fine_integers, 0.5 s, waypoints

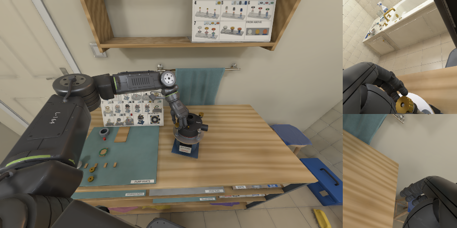R 419 -385 383, 0 0 -100, 100 0 0, 81, tips 13 -10 103, 18 89 104, 3 90 105, -11 90 102, -24 88 86. L 483 109 225, 0 0 -100, 54 84 0, 25, tips 13 -21 105, 20 -58 106, 4 -58 105, -8 -36 47, -18 -35 43. Base. Head 18 42. Camera 133 25 614, 71 23 -67, 31 -95 0
41881,-38468,38257,-22187,-22208,7,8060,1253,-1035,10329,1775,8899,10427,330,8962,10528,-1055,8990,10218,-2366,8784,8576,48332,10862,22547,-8822,-30110,-26,2456,1317,-2073,10472,2046,-5806,10553,441,-5772,10546,-833,-3569,4717,-1830,-3514,4280,0,0,0,3131,7314

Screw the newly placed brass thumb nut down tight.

41899,-38472,38251,-22182,-22203,-2,8060,1252,-1034,10330,1776,8898,10428,330,8961,10529,-1056,8989,10218,-2366,8784,8577,48409,10894,22424,-2008,-31355,-122,2481,1217,-2069,10472,2047,-5784,10554,452,-5704,10547,-824,-3382,5506,-1727,-3207,4799,5,-2,-2,3128,7315
